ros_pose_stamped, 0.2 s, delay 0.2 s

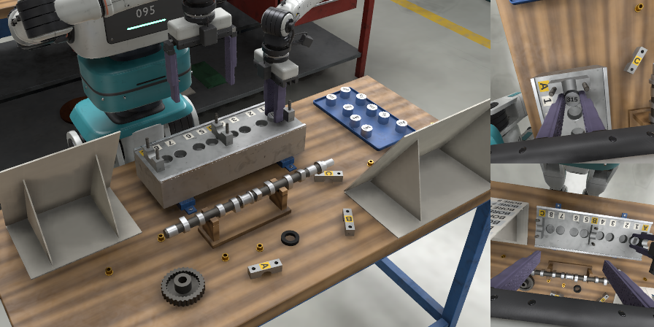R 372 26 294, 0 0 -100, 0 100 0, 128. L 328 254 115, 0 0 -100, 100 1 0, 29. Base. Camera 1396 -513 995, -66 42 -62, 54 84 0
right_pose: {position: {x: 0.3716, y: 0.0262, z: 0.2943}, orientation: {x: 0.000, y: 1.000, z: 0.001, w: 0.000}}
right_gripper: {position: 0.1280}
left_pose: {position: {x: 0.3276, y: 0.2540, z: 0.1153}, orientation: {x: 0.705, y: 0.709, z: 0.000, w: 0.002}}
left_gripper: {position: 0.0295}
base: {forward: 0.0000, left: 0.0000, turn_left: 0.000}

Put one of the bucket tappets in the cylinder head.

left_pose: {position: {x: 0.3276, y: 0.2539, z: 0.1126}, orientation: {x: 0.702, y: 0.712, z: 0.000, w: 0.002}}
left_gripper: {position: 0.0445}
